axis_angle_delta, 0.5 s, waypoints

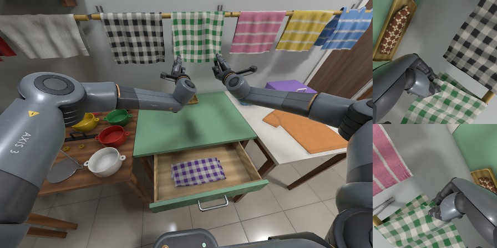R 789 -229 1113, 75 32 59, 65 -16 -74, 0, tips 17 39 124, 24 51 125, 6 46 124, -14 43 56. L 770 -33 1119, 78 -18 60, -62 -30 73, 0, tips 17 -39 124, 24 -51 125, 6 -47 125, -14 -43 56. Base. Head -6 45. Camera 132 -8 1322, 71 -7 -70, -10 -100 0

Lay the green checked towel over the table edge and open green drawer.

right position: 0.0 0.0 0.0; thumb: 0.4 2.8 -1.3; index: -0.1 -1.6 -0.7; middle: 0.0 -1.2 -0.7; ring: 0.0 -0.1 0.1
left position: 0.0 0.0 0.0; thumb: 0.3 -2.7 -1.2; index: -0.1 1.5 -0.7; middle: 0.0 1.2 -0.7; ring: 0.0 0.0 0.1
